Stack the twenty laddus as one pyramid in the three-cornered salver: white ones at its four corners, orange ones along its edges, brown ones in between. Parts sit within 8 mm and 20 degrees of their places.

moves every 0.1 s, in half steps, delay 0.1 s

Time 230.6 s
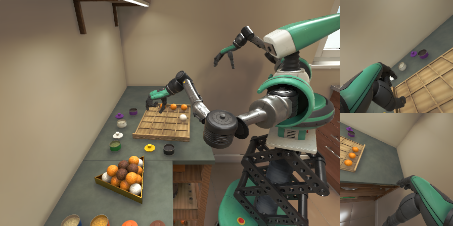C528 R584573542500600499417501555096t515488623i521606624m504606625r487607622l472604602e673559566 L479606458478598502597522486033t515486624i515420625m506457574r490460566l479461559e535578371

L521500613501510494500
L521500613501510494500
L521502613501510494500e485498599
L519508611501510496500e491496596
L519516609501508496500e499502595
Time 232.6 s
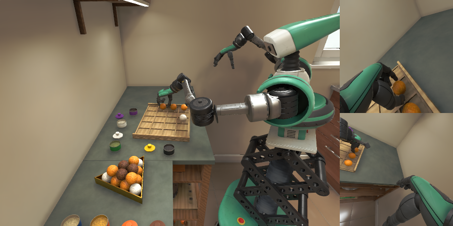C528 R584573542500600499417501555096t515488623i521606624m504606625r487607622l472604602e673559566 L488625510487599504595514471024t516480624i515427625m506457574r490460566l479461559e530587415

Lt500497500i499500500
Lt500499500i500502500
Lt500497500i501505499m500500498r500499498l500500499
L498498500m501500497r500500497l500500498
L500486500t500496499i500506499m501500497l501500497
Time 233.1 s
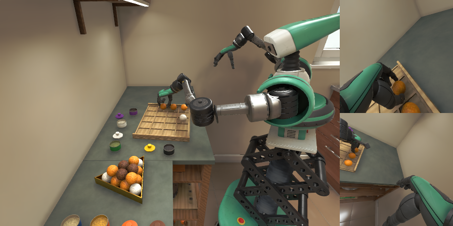C528 R584573542500600499417501555096t515488623i521606624m504606625r487607622l472604602e673559566 L488625510487599504595514471022t516479624i516429625m506457573r490460565l479461559e530587415

L500470498i500504499m500500497r500500497
L501444496t500495499m500500497l500499498e494472497
L498424487
L495410471500498502500r500499499
L491410450499494504500
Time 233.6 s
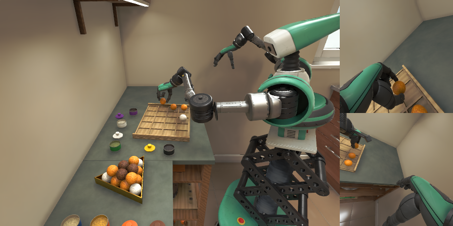C528 R584573543500600499417501555096t515488623i521606624m504606625r487607622l472604602e673559566 L488614508486599504595514471021t515479624i515430625m507457569r490460561l478460555e529583414

L483424426499492504500
L479440411499492504500e494478428
L477464399499494504500e499486413
L476478392499494504500e504492407
L475492390499492504500e511500404
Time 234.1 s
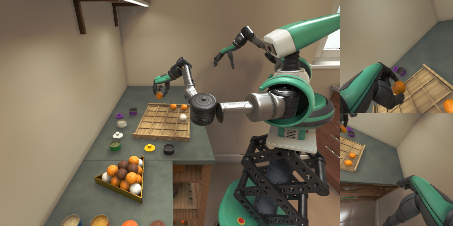C528 R584573542500600499417501555096t515488623i521606624m504606625r487607622l472604602e673559566 L483599488482598504596518477020t515478624i515430625m507457569r490459561l478460555e527577400

L475496390501490504500e516500407
L475498390501490504500
L477498390499492504500
L477500390499492504500
L475498390499490504500
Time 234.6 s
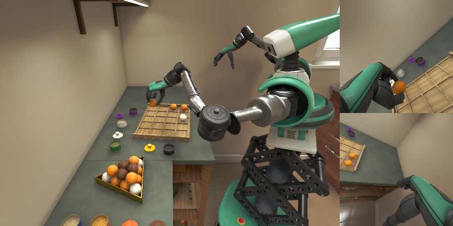C528 R584573542500600499417501555096t515488623i521606624m504606625r487607622l472604602e673559566 L476598460478598503596522484020t515478624i516430625m507457569r490459561l478460555e532577376

L475500390499490504500
L475498390499490506500
L477500390499492506500
L477498390499492506500
L477498390501490504500
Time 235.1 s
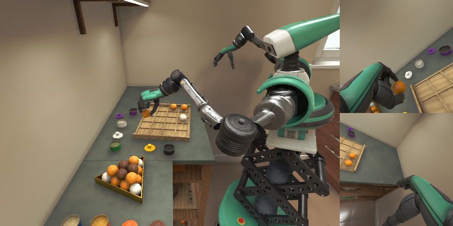C528 R584573542500600499417501555096t515488623i521606624m504606625r487607622l472604602e673559566 L470598433474597501596526492020t515478624i516430625m507457569r490459561l478460555e544575356

L474498392501490504500
L474500392499490504500
L475498390499492506500
L477498390501492506500
L477498390501492504500
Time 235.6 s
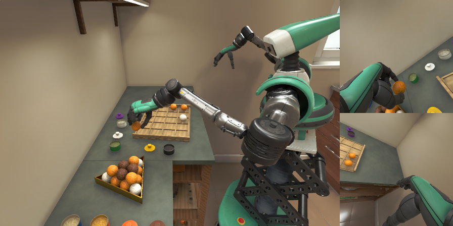C528 R584573542500600499417501555096t515488623i521606624m504606625r487607622l472604602e673559566 L463598405470595499595530499020t515478624i516430625m507457569r490459561l478460555e557571343

L477500390499492504500e545488473
L475500390499492504500e538496478
L476500394501492504500e536496482
L479504403501494504500
L484512428499496504500
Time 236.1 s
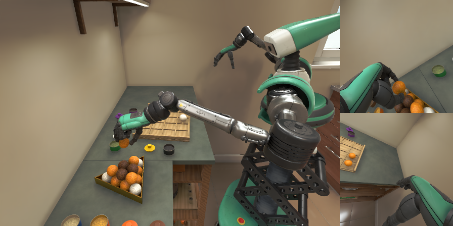C528 R584573542500600499417501555096t515488623i521606624m504606625r487607622l472604602e673559566 L457598378467594498594533506019t515478624i516430625m507457569r490459561l478460555e569568337

L490512454
L496510479
L499504492500498500500
hold
hold
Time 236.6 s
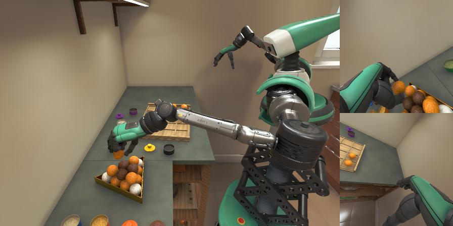C528 R584573542500600499417501555096t515488623i521606624m504606625r487607622l472604602e673559566 L455601370466594497594534508019t515478624i516430625m507457569r490459561l478460555e572567335

L500498502
hold
L500500500
L498516500
L496532501
L494542501
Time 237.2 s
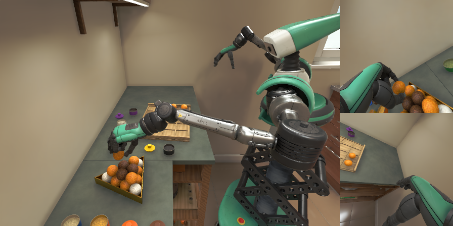C528 R584573542500600499417501555096t515488623i521606624m504606625r487607622l472604602e673559566 L455603370466594497594534508019t515478624i516430625m507457569r490459561l478460555e572567335

L494542501
L496532499
L496522499
hold
L500504500
